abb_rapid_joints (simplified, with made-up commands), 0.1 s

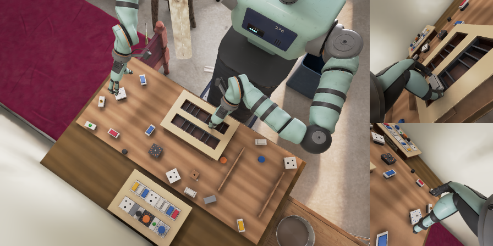R joints -39 137 29 107 96 -31 61, 508 -352 173, 0 0 -100, 100 0 0, 81, tips 13 -10 103, 18 89 104, 3 90 105. L joints 83 35 -79 121 81 -114 141, 423 11 88, 0 0 -100, -100 0 0, 26, tips 13 -12 104, 12 -65 105, 5 -38 53. Torso joints 256. Base. Camera 708 57 1107, -20 -13 -97, -55 83 0
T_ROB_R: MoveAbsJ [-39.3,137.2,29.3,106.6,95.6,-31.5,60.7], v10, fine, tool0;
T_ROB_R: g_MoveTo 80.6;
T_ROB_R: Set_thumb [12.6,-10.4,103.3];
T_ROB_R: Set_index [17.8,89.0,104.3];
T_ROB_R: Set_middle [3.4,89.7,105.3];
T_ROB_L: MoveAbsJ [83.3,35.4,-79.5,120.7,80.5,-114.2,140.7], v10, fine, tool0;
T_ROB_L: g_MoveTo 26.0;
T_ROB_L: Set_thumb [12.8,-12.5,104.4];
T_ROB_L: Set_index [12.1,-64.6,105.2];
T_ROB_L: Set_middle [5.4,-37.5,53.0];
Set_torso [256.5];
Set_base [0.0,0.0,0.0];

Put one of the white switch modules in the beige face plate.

T_ROB_R: Set_thumb [12.6,-10.3,103.3];
T_ROB_L: MoveAbsJ [83.1,35.0,-79.9,120.3,80.4,-114.4,141.4], v20, fine, tool0;
T_ROB_L: g_MoveTo 10.7;
T_ROB_L: Set_thumb [13.6,-25.9,102.3];
T_ROB_L: Set_index [13.6,-51.4,103.1];
T_ROB_L: Set_middle [5.5,-37.6,53.0];
Set_base [0.0,0.1,0.0];
